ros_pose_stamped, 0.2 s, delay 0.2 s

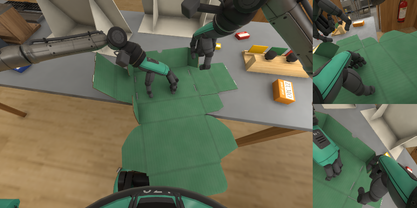R 492 -135 105, -23 -3 -97, 96 16 -24, 36, tips 14 12 112, 15 82 114, 6 44 74, -10 41 66, -21 39 60. L 431 -20 21, -37 -15 -92, -18 98 -9, 67, tips 16 -5 125, 21 -88 126, 4 -88 125, -13 -89 122, -27 -91 109. Base. Head 0 47. Camera 187 1 393, 46 0 -89, 0 -100 0
right_pose: {position: {x: 0.4920, y: -0.1351, z: 0.1050}, orientation: {x: -0.643, y: -0.757, z: 0.090, w: 0.078}}
right_gripper: {position: 0.0362}
right_thumb: {thumb_x: 0.0145, thumb_y: 0.0117, thumb_z: 0.1122}
right_index: {index_x: 0.0147, index_y: 0.0821, index_z: 0.1136}
right_middle: {middle_x: 0.0064, middle_y: 0.0437, middle_z: 0.0742}
right_ring: {ring_x: -0.0098, ring_y: 0.0406, ring_z: 0.0661}
right_little: {little_x: -0.0211, little_y: 0.0387, little_z: 0.0598}
left_pose: {position: {x: 0.4310, y: -0.0203, z: 0.0211}, orientation: {x: 0.080, y: -0.976, z: 0.060, w: 0.196}}
left_gripper: {position: 0.0674}
left_thumb: {thumb_x: 0.0157, thumb_y: -0.0055, thumb_z: 0.1245}
left_index: {index_x: 0.0208, index_y: -0.0875, index_z: 0.1255}
left_middle: {middle_x: 0.0039, middle_y: -0.0883, middle_z: 0.1253}
left_ring: {ring_x: -0.0126, ring_y: -0.0888, ring_z: 0.1215}
left_little: {little_x: -0.0275, little_y: -0.0907, little_z: 0.1086}
base: {forward: 0.0000, left: 0.0000, turn_left: 0.000}
head: {pan: 0.001, tilt: 0.819}

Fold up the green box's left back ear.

right_pose: {position: {x: 0.4878, y: -0.1456, z: 0.1032}, orientation: {x: -0.585, y: -0.807, z: 0.051, w: 0.063}}
right_gripper: {position: 0.0360}
right_thumb: {thumb_x: 0.0145, thumb_y: 0.0116, thumb_z: 0.1122}
right_index: {index_x: 0.0147, index_y: 0.0823, index_z: 0.1137}
right_middle: {middle_x: 0.0064, middle_y: 0.0437, middle_z: 0.0743}
right_ring: {ring_x: -0.0099, ring_y: 0.0407, ring_z: 0.0654}
right_little: {little_x: -0.0212, little_y: 0.0392, little_z: 0.0594}
left_pose: {position: {x: 0.4298, y: -0.0194, z: 0.0041}, orientation: {x: 0.078, y: -0.974, z: 0.059, w: 0.204}}
left_gripper: {position: 0.0656}
left_thumb: {thumb_x: 0.0051, thumb_y: -0.0073, thumb_z: 0.1238}
left_index: {index_x: 0.0208, index_y: -0.0877, index_z: 0.1255}
left_middle: {middle_x: 0.0039, middle_y: -0.0880, middle_z: 0.1252}
left_ring: {ring_x: -0.0157, ring_y: -0.0924, ring_z: 0.1221}
left_little: {little_x: -0.0273, little_y: -0.0909, little_z: 0.1091}
head: {pan: 0.003, tilt: 0.818}
